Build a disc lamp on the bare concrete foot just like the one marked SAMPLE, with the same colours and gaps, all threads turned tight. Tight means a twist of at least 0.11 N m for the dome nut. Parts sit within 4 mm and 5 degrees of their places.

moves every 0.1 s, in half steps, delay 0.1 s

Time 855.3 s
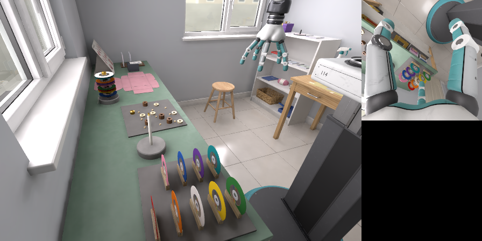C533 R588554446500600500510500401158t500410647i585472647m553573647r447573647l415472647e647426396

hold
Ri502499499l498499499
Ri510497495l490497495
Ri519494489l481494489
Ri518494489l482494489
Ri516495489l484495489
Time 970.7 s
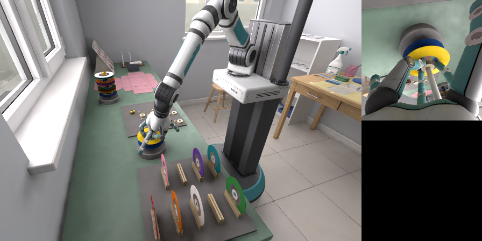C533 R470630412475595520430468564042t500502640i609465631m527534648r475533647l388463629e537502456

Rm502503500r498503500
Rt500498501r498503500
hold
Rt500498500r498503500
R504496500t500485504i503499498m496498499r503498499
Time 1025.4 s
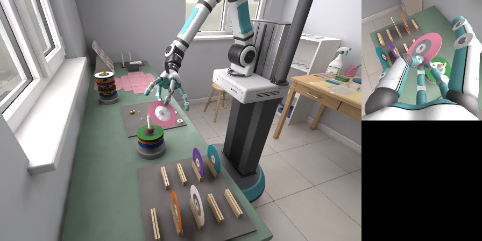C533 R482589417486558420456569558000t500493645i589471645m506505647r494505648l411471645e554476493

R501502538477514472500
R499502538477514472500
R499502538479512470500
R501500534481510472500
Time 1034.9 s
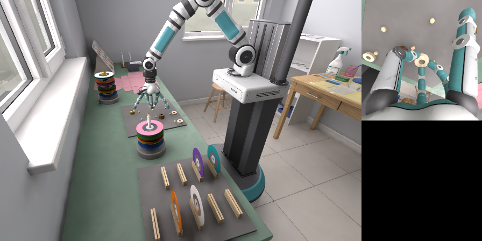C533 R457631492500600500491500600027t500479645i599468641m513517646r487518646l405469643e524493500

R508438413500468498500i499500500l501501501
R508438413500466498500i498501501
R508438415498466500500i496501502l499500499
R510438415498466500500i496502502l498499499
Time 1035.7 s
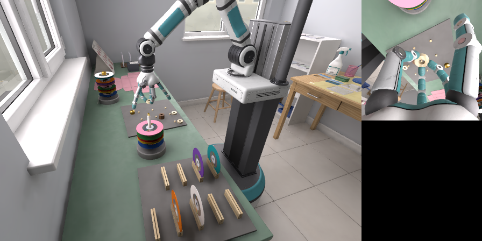C533 R460604454500600501444500583027t500479645i592470644m513517646r487518646l405469643e538484488

R510452411498464500500l501500501
R508462413500464500500l502501501
R507478421500468500500
R508488431498474498500l499500499
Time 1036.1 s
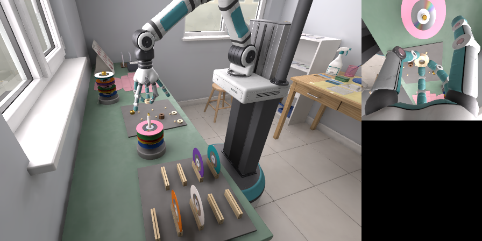C533 R462595435500600501424499565027t500479645i590471645m513517646r487518646l405469643e540485482

R507494445498478498500l501500500
R504498457498482500500l502501501
R503500470500486500500
R504500480500492500500l503501502
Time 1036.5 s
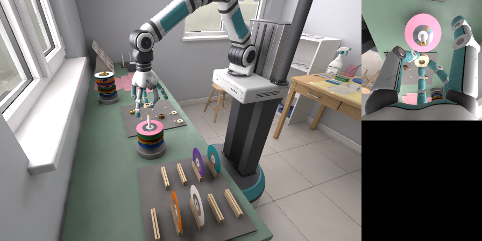C533 R463594423500600500415500553027t500479645i590471645m513517646r487518646l406470643e539487476

R503498490498496500500
hold
R500498504
Rl500500499
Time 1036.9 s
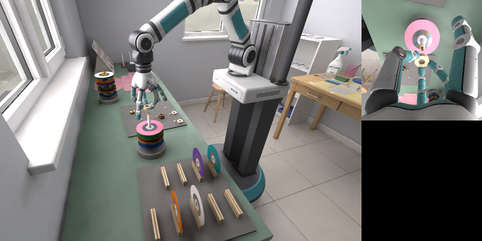C533 R463594421500600500413500550027t500479645i590471645m513517646r487518646l408470645e539488475

hold
hold
Rm493492495l502500501
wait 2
R507506487
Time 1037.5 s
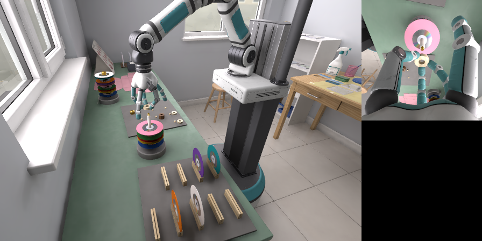C533 R463595421500600500414500550027t500479645i590471645m513517646r487518646l410471645e539488475

R512514473500500502500
R510522477
R505526491
R502530502
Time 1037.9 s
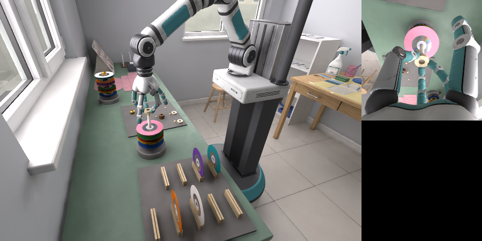C533 R465598417500600500414500550027t500479645i590471645m513517646r487518646l411471645e538490472

R502536504
R500554504
R500568502
R500558502
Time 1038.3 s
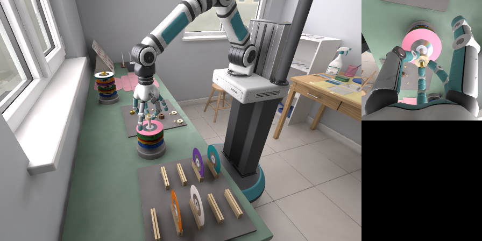C533 R465607417500600500414500550027t500479645i590471645m513517646r487518646l411471645e535492470

R502538502
R502516504
hold
hold
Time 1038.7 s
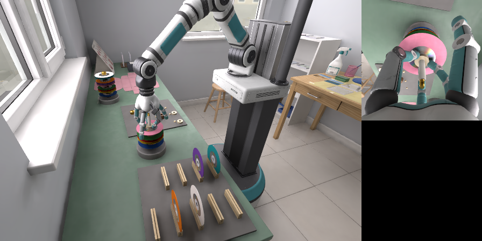C533 R465616417500600500414500550027t500479645i590471645m513517646r487518646l411471645e532496468

hold
Rt500505498m496496498r503496498
Rt500499500m500499500r500499500
Rm500501500r500501500
Rm500501500r500501500
Rt500500499m500501500r500501500
Rt500499500m501501500r499501500
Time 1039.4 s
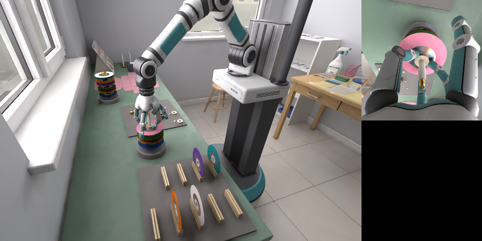C533 R465616417500600500414500550031t500477646i590471645m514519646r486519646l411471645e533496468

Rt500497500m502502500r498502500
hold
Ri508497496m501502500r499502500l492498496
Rt500499500i513496492m501502500r499502500l487496492
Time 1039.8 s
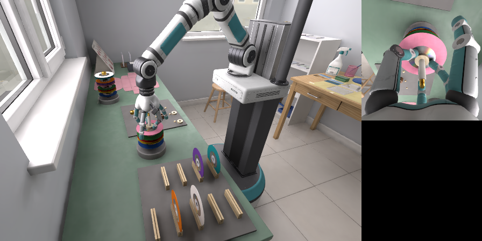C533 R465616417500600500414500550035t500474646i590471645m515520646r485521646l410471645e533496468

R502482502t500499500i513496492l485495491
R502454502i513496491l487496491
R500426502t500499500i511496491l489497491
R500412502t500499500i508497493m500501500l495498495
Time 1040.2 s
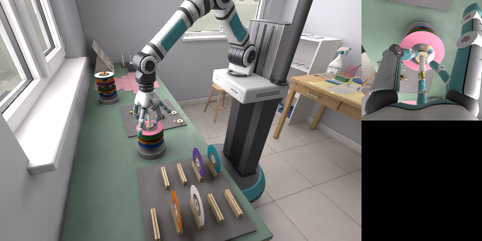C533 R465610417499600500414500550038t500473646i607465635m516522646r484522646l393465635e534494469

R513416493500494500500t500499501l495498495
R538436478498484502500l495498495
R559466463497476506500i504499496
R574496453495470509500
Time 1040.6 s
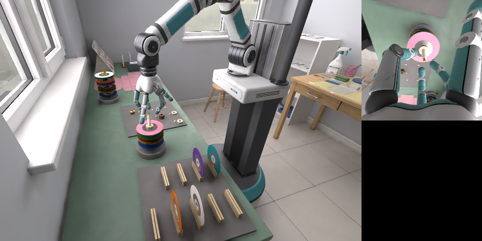C533 R470595413498600499410499543040t500472647i609464632m516523646r484522646l392465634e541488472

R580520449495466510500
R582532448495466510500
R582536448495466510500
R582538448495466510500
